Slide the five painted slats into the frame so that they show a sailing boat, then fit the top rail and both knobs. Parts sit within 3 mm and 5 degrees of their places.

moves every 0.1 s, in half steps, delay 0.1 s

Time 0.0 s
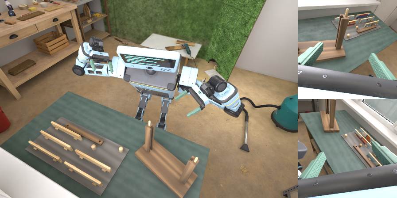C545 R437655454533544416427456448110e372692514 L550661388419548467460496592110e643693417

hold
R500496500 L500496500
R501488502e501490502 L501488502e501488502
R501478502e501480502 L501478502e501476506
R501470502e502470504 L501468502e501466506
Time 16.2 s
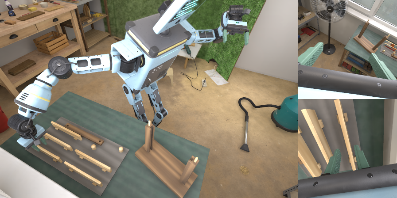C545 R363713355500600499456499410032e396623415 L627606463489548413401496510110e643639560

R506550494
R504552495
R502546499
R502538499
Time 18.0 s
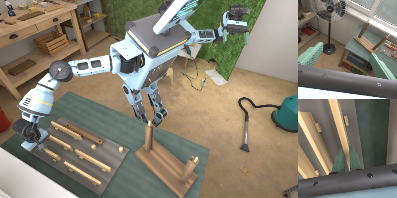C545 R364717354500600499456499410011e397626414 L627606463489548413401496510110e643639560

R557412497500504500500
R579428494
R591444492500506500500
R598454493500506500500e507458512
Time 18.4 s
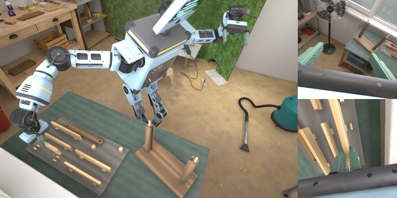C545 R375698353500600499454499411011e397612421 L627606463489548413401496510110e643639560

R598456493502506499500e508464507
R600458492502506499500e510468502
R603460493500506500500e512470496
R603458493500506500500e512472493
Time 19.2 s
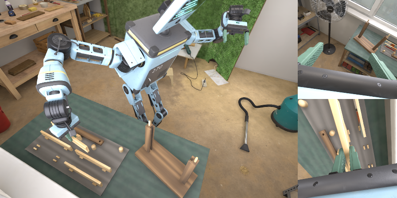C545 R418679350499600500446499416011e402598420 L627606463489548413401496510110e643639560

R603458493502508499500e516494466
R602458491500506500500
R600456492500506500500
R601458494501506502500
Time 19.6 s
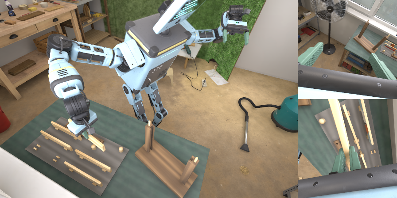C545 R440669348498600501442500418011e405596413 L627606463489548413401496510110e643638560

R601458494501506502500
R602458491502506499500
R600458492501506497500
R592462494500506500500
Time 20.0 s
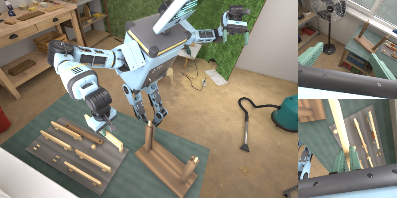C545 R462660347497600502439500421011e411598401 L627606463489548413401496510110e643639560

R583464494500506500500
R578466493500504500500
R573468493500504500500e551476464
R571468494499504498500e559442480
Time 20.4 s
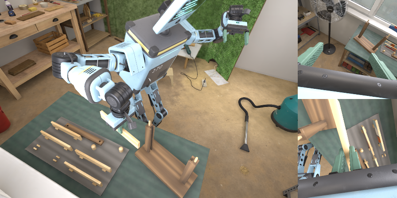C545 R480653346497600503436500423011e419602388 L627606463489548413401496510110e643638560

R583468494499504498500e573428484
R596468494499504498500
R607474493500502500500
R611480491500502500500
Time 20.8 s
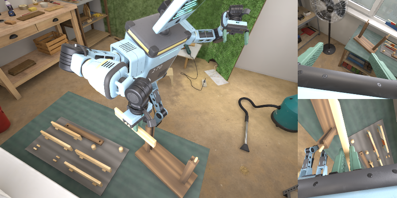C545 R498646344497600503433500426011e435588384 L627606463489548413401496510110e643638560

R611488491
R611496491
R607502493e592506473
R603508493e580532464
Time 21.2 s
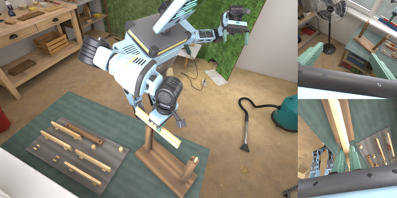C545 R522644343496600504432500426011e458580380 L627606463489548413401496510110e643638560

R575518492e557532472
R538528495e530520484
R512526498
hold
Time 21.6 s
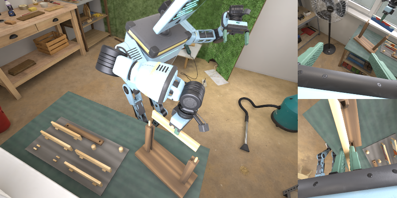C545 R538648341496600504432500426011e471585374 L627606463489548413401496510110e643639560

hold
R500500500
hold
R489500488499500498500
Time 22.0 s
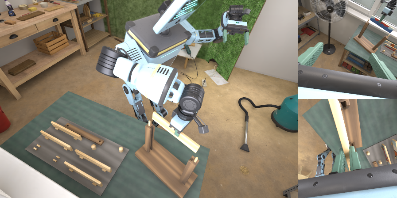C545 R538649341497600503433500426011e471586373 L627606463489548413401496510110e643639560

R470498469
R457508453498502496500
R450526445495502496500
R460556455
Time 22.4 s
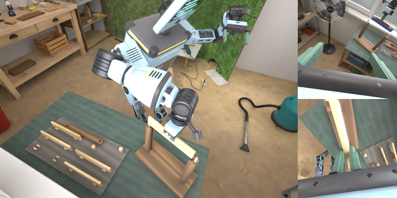C545 R532651334499600502432501427011e467588373 L627606463489548413401496510110e643639560

R483586477
R499606494
R504612498e506540481
R502612499e511546478
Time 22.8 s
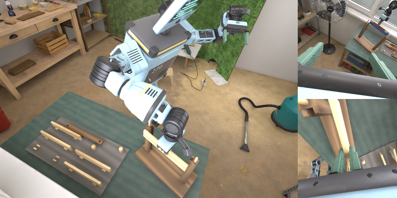C545 R528670329499600501432500427011e465594369 L627606463489548413401496510110e643639560

R501612497
R503610496
R503608496
R502608499
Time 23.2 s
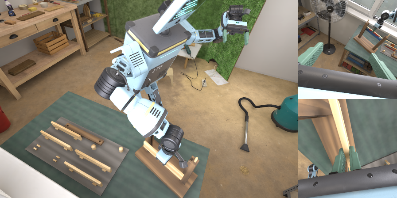C545 R529694329500600501432501427011e469604365 L627606463489548413401496510110e643639560

R502606499
R502592499
R502572499
R502550499498500501500
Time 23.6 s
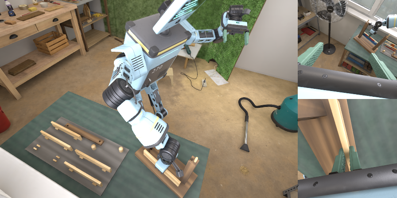C545 R529715329500600501432501427011e476614362 L627606463489548413401496510110e643639560

R500534500e505524497
R500520500e499516498
Re500504500
hold
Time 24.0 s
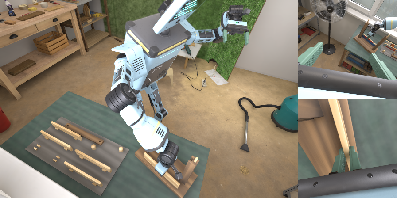C545 R529722329500600500432500427011e478619361 L627606463489548413401496510110e643639560

hold
R500502500500500500513
hold
hold
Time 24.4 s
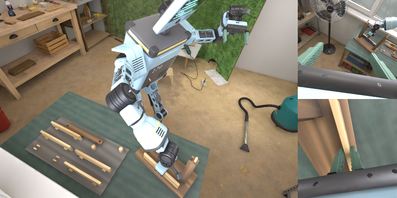C545 R529722329500600500432500427022e478619361 L627606463489548413401496510110e643639560

hold
hold
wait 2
R494500506
R482500514
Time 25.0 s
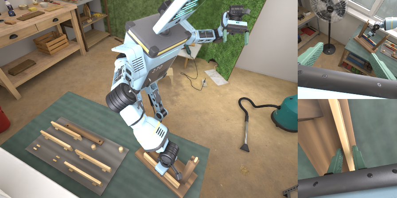C545 R529722329499600500432500427024e478619361 L627606463489548413401496510110e643639560

R476500519499500498500
R478500518
R485500515
R492500506
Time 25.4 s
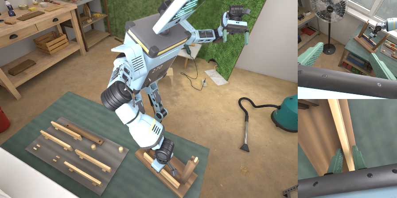C545 R525722332500600500431500427024e474617361 L627606463489548413401496510110e643639560

hold
hold
R500500500500500500476
hold
hold
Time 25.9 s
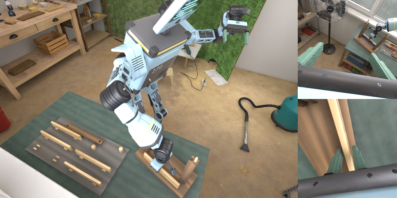C545 R524722333500600500432500427023e473617361 L627606463489548413401496510110e643639560

hold
hold
R500484500
R500458500
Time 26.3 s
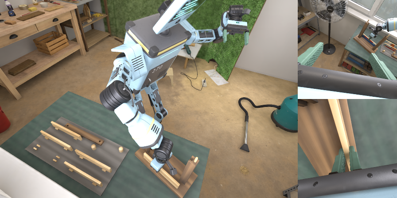C545 R524722333500600500432500427011e473617361 L627606463489548413401496510110e643639560

R501426502
R499404503502500499500
R499390503e458456515
R499388503
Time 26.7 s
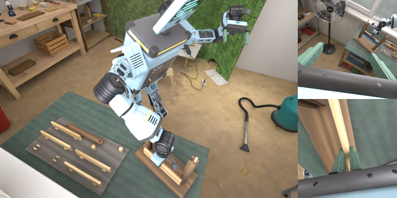C545 R524705333501600500432501427011e468609363 L627606463489548413401496510110e643639560

R498388501
R499388503
R499388503
R497388504
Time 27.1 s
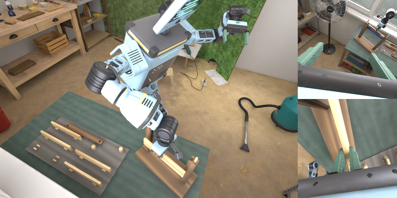C545 R524680334501600500432501427011e460600368 L627606463489548413401496510110e643639560

R498388501
R499388503e490468519
R513406516503500501500
R530432534505500504500
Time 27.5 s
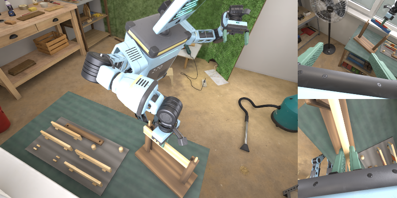C545 R524657334501600500432501427011e457592372 L627606463489548413401496510110e643639560

R541462544506500506500
R540488540505500504500
R526502527504500503500
hold
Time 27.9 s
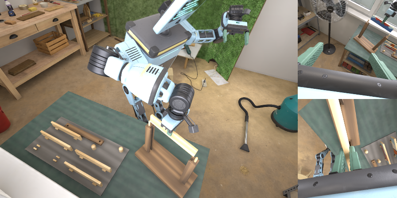C545 R531650343497600504432501427011e463586374 L627606463489548413401496510110e643639560

hold
hold
R500504500
R500518500
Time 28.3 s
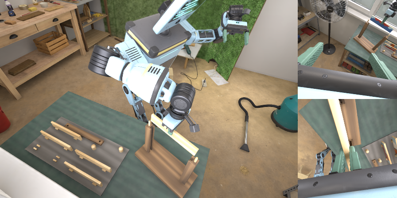C545 R532650343497600504432501427011e464586374 L627606463489548413401496510110e643639560

R498534501498500501500
R498540501
R500536500
R500528500
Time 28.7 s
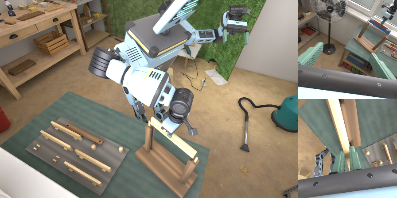C545 R531657343497600504432500427011e464587373 L627606463489548413401496510110e643639560

R500520500
R502516499
R503516496
R503514496
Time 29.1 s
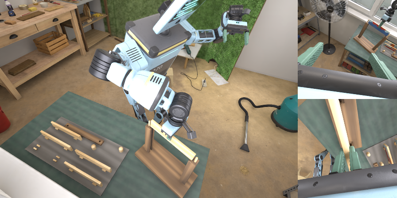C545 R532662343497600504432501427011e465589372 L627606463489548413401496510110e643639560

R502516499
R501528502495500496500
R499546503494500492500
R498564501494500494500e489526488
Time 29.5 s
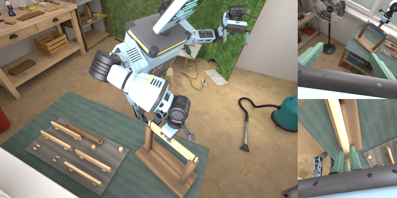C545 R532667344499600502432500427011e465590372 L627606463489548413401496510110e643639560

R498580501
R500596500
R500602500
R500608500
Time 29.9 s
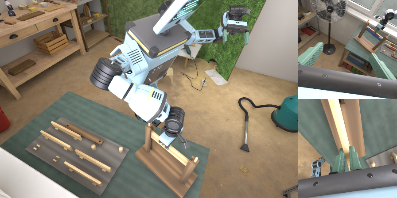C545 R532685344500600500432500427011e465596369 L627606463489548413401496510110e643639560

R500608500
R500608500
R500602500e529552482
R500582500
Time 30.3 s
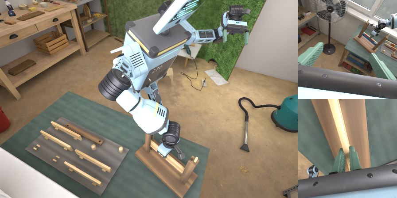C545 R532709344500600500432500427011e473605364 L627606463489548413401496510110e643639560

R500560500
R500542500
R500528500
R500514500
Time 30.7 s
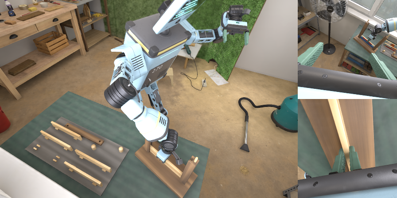C545 R532721344501600500432501427011e477613362 L627606463489548413401496510110e643639560

hold
hold
R500502500500500500521
R500500500
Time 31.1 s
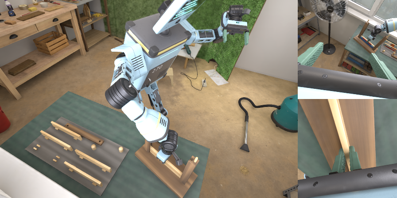C545 R532722344501600500432501427012e478614362 L627606463489548413401496510110e643639560

hold
hold
hold
hold
R500476500
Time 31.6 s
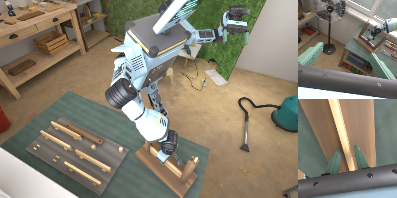C545 R532722344501600500432501427032e478614362 L627606463489548413401496510110e643639560

R499450498
R494428494
R484426486
R464444462
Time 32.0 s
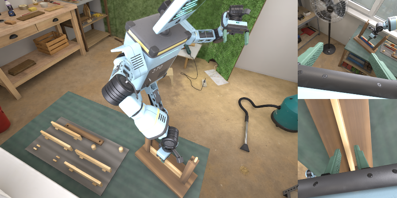C545 R531713343501600500432501427032e474609363 L627606463489548413401496510110e643639560

R441472441
R421492438499498498500e427520503
R410502450496496493500
R404508472493492490500
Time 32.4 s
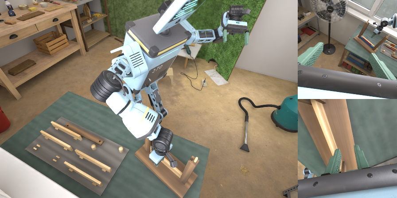C545 R520705333502600500432501427032e462608364 L627606463489548413401496510110e643639560

R401508489492490489500
R409510503492490489500
R417510510492492489500
R429508511493492490500
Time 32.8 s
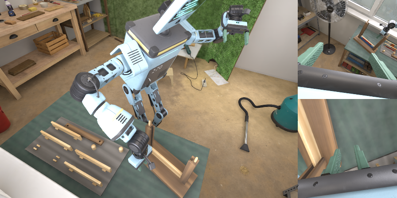C545 R499706329510599494437502422032e438615371 L627606463489548413401496510110e643639560

R447510510495492491500e408626558
R462510509496494493500e438642558
R461508507495496496500e459626558
R456506507495496496500e470594554
